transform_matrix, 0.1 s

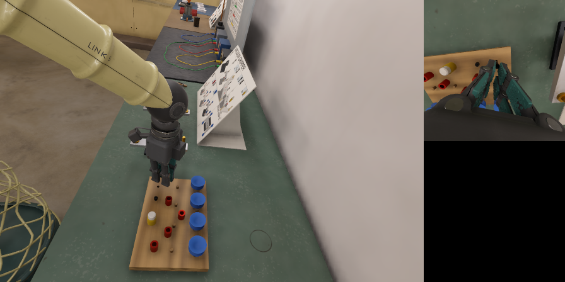R 765 -176 922, 0 -1 -100, 48 88 -1, 9. Camera 762 -584 1390, 21 75 -62, 98 -13 17
matrix: -0.875 0.484 -0.001 0.765 0.484 0.875 -0.006 -0.176 -0.002 -0.006 -1.000 0.922; gripper: 0.009

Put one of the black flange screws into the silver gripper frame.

matrix: -0.988 0.155 0.001 0.764 0.155 0.988 -0.006 -0.164 -0.002 -0.006 -1.000 0.943; gripper: 0.000
